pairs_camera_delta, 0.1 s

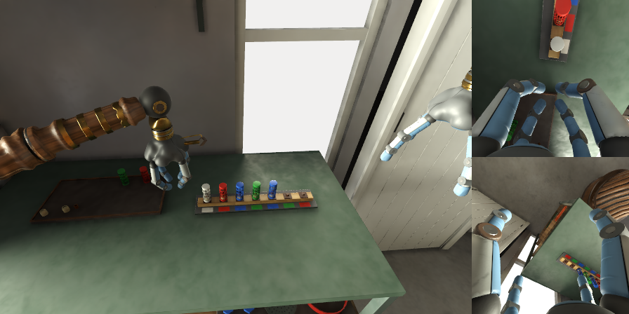R 498 2 576, 0 80 61, -99 -6 8, 195, tips 0 -110 179, 109 0 179, 0 109 179, -109 0 179. L -207 79 770, 1 79 61, 83 33 -44, 35, tips 0 27 179, 27 0 178, 0 -27 179, -27 0 179. Base. Camera 664, 0 -79 -61

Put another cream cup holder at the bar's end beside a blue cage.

R: position x=+0 y=+0 z=+0 ring ring_x=+0 ring_y=+0 ring_z=+0 | L: position x=-55 y=+5 z=-1 rotation rx=-0.1 ry=-1.1 rz=-0.9 grip=-1 thumb thumb_x=+0 thumb_y=+1 thumb_z=+0 index index_x=+0 index_y=+0 index_z=+0 middle middle_x=+0 middle_y=+0 middle_z=+0 ring ring_x=+0 ring_y=+0 ring_z=+0 | base forward=+0 left=+0 turn_left=+0.0
